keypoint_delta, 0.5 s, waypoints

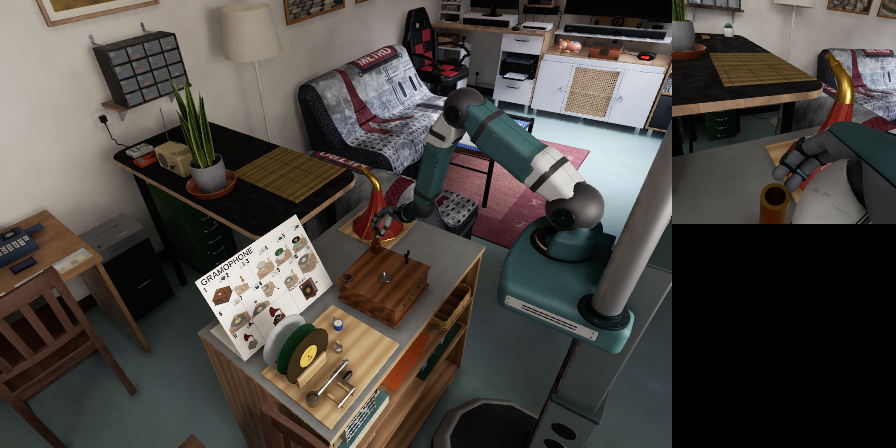R 78 910 1146, -56 82 -6, -9 0 100, 45, tips 14 17 124, 24 77 125, 6 77 125. Base. Camera 1107, -4 60 80, 100 7 0

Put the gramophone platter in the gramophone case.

R500480500499500505500500496t500500500i499499500m500499501 B500500500
